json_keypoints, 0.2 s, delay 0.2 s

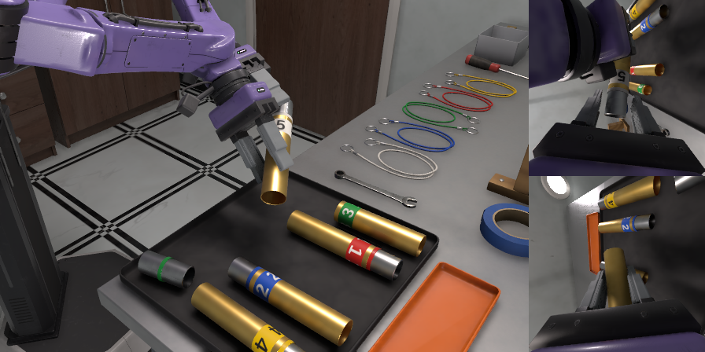R 464 -469 148, 34 -62 -71, -60 43 -67, 38. L 496 -357 185, 42 -84 -33, -3 35 -93, 52. Camera 322 -1074 553, 17 81 -56, 98 -21 0
{"right": {"points": [422.6, -394.4, 232.3, 480.9, -481.4, 167.0, 446.4, -456.4, 128.3]}, "left": {"points": [445.3, -255.4, 224.5, 494.5, -344.1, 151.0, 496.7, -369.4, 218.0]}}

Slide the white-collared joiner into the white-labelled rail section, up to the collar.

{"right": {"points": [428.1, -407.1, 226.7, 487.0, -488.9, 157.5, 454.2, -473.1, 127.0]}, "left": {"points": [436.0, -220.5, 238.4, 478.8, -311.8, 164.1, 483.5, -336.2, 231.3]}}
